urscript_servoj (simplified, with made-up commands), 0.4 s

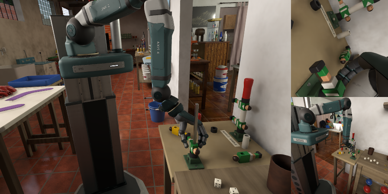R joints -44 65 117 -44 -35, 413 330 74, 37 -13 -92, 32 95 0, 35, tips 15 22 124, 21 71 126, 4 72 126. Torso joints 772. Base. Camera 856 -29 467, -88 34 -33, 37 93 -4
servoj([-0.7667, 1.1272, 2.0351, -0.7619, -0.6161])
rq_move(163)
set_thumb([0.015, 0.022, 0.124])
set_index([0.021, 0.071, 0.126])
set_middle([0.004, 0.072, 0.126])
set_torso([0.772])
set_base([0.000, 0.000, 0.0000])

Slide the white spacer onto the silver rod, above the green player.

servoj([-0.8109, 1.0642, 2.0914, -0.7570, -0.5912])
set_middle([0.004, 0.071, 0.126])
set_base([0.000, 0.000, -0.0002])
